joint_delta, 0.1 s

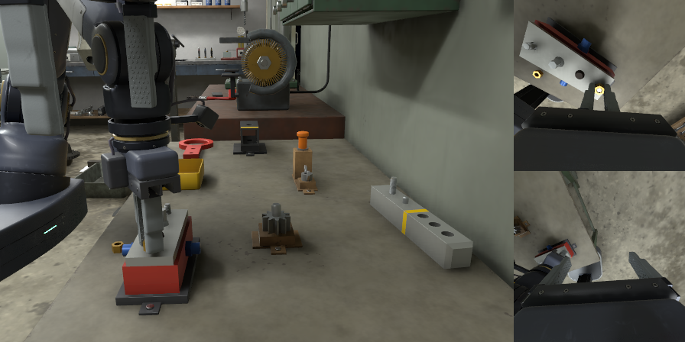R joints -14 29 -13 63 -14 90 3, 530 -252 273, 0 0 -100, 0 -100 0, 110. L joints -49 55 -19 77 -1 61 83, 466 -90 81, 0 0 -100, 73 -68 0, 16. Torso joints 433. Camera 721 -527 313, -25 93 -28, 97 26 -1

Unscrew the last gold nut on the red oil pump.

L457515426501571502759484
